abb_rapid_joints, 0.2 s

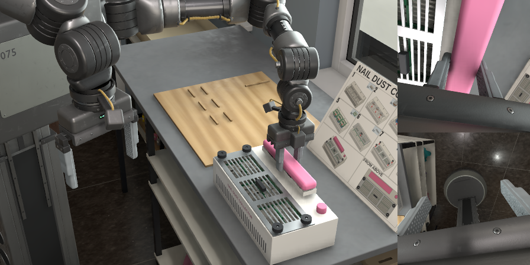R joints 149 -1 -147 96 -27 53 -172, 518 -99 434, 0 0 -100, 0 -100 0, 110. L joints 92 63 -109 99 -73 -1 105, 468 475 122, 0 0 -100, 35 94 0, 40. Torso joints 762. Base. Camera 1195 -492 988, -62 56 -54, 68 74 -1
T_ROB_R: MoveAbsJ [148.8,-1.0,-146.6,96.3,-27.1,53.3,-172.5], vmax, fine, tool0;
T_ROB_R: g_MoveTo 110.0;
T_ROB_L: MoveAbsJ [92.4,62.6,-108.9,98.5,-73.1,-1.4,105.0], vmax, fine, tool0;
T_ROB_L: g_MoveTo 39.6;
Set_torso [762.2];
Set_base [0.0,0.0,0.0];

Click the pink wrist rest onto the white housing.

T_ROB_L: MoveAbsJ [91.4,62.3,-109.0,97.9,-72.1,-1.8,104.7], vmax, fine, tool0;
T_ROB_L: g_MoveTo 29.6;
Set_base [0.0,0.1,0.0];
